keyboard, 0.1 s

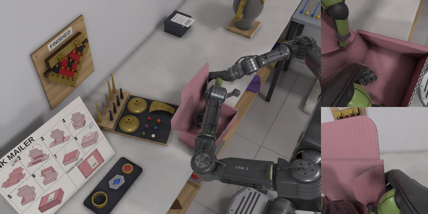R 192 1138 1003, -47 70 -54, -78 -5 62, 32, tips 14 27 123, 21 72 125, 4 75 125, -13 73 122, -27 75 109. L 216 1229 886, 13 88 -45, 39 -46 -80, 57, tips 15 -10 124, 21 -82 125, 4 -83 125, -12 -83 122, -27 -86 109. Base. Camera 1262, 0 77 63, 100 0 0

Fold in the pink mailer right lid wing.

R> x4 index 0 -1 0 little 0 -1 0 L> z12
